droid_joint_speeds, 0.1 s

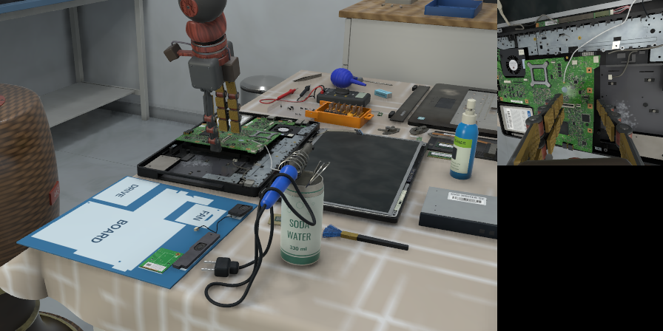R joints 6 6 42 99 31 32 -10, 535 19 50, 11 26 -96, -38 -88 -28, 57. Torso joints 93. Base. Camera 566 -1116 457, 2 92 -39, 100 -2 1

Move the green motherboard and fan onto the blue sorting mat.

[0.13, -0.06, 0.08, -0.03, 0.31, 0.12, -0.39, 0.57, 0.000, 0.000, 0.000, 0.00]
